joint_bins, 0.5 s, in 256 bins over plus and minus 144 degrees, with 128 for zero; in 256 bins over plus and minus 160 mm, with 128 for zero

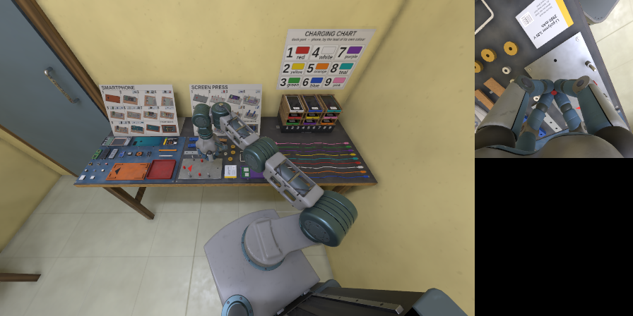R joints 103 -118 74 15 -49 91 -12, 515 25 79, 2 -1 -100, 23 97 0, 7, tips 0 -13 158, 13 0 158, 0 13 158, -13 0 158. Torso joints 533. Base. Head -27 52. Camera 6 129 716, 55 -27 -79, -45 -89 0

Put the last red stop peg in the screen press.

138 121 134 122 124 128 132 0 128 128 128 128 128 128 128 128 128 128 128 128 128 128 128 128 128 128
